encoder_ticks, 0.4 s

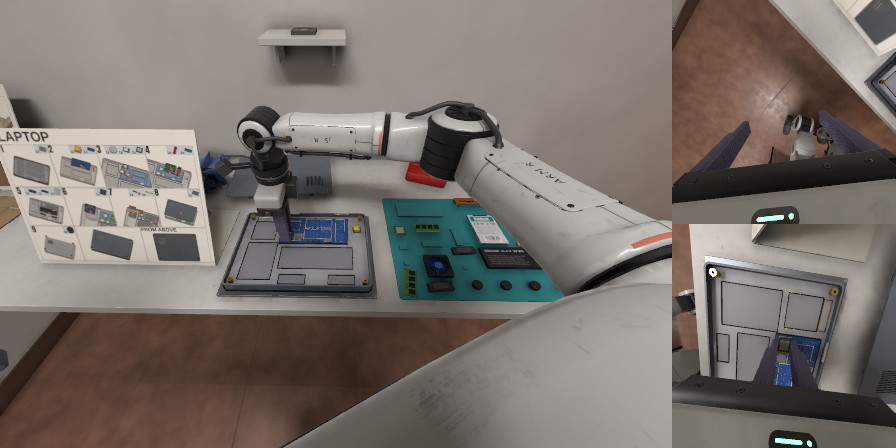R joints 87 16 -91 72 -92 88 -9, 538 -74 840, 0 0 -100, 91 -42 0, 21. L joints 110 79 -84 126 -72 108 -106, 320 340 997, 0 0 -100, 42 -91 0, 128. Torso joints 305. Base. Head -24 47. Camera 143 -33 1274, 62 -28 -73, -41 -91 0
3036,2234,1015,2866,998,3046,1941,21,3297,2952,1089,3480,1232,3278,844,128,305,0,0,2048,1774,2582

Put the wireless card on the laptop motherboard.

3035,2235,1015,2865,996,3044,1939,19,3297,2952,1089,3479,1232,3278,844,128,305,0,0,2048,1775,2582
